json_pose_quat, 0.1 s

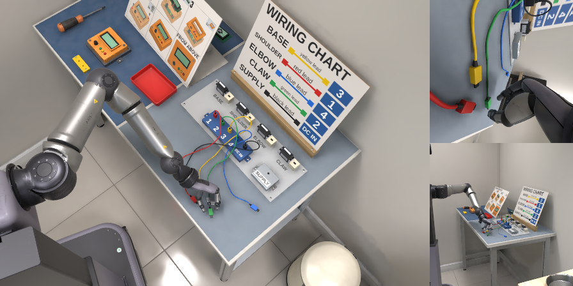R -68 -524 27, -69 16 -71, -23 -97 0, 13, tips 13 21 104, 13 58 105, 5 36 63, -8 34 55. Base. Camera -394 -377 1286, 38 -18 -91, -38 -93 2
{"arm": {"position": [-0.068, -0.524, 0.027], "rotation": [0.042, -0.918, 0.105, 0.380], "gripper": 0.013, "thumb": [0.013, 0.021, 0.104], "index": [0.013, 0.058, 0.105], "middle": [0.005, 0.036, 0.063], "ring": [-0.008, 0.034, 0.055]}, "base": [0.000, 0.000, 0.000]}

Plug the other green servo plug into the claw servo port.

{"arm": {"position": [-0.069, -0.524, 0.012], "rotation": [0.042, -0.918, 0.102, 0.380], "thumb": [0.012, 0.022, 0.104], "index": [0.012, 0.057, 0.105]}}
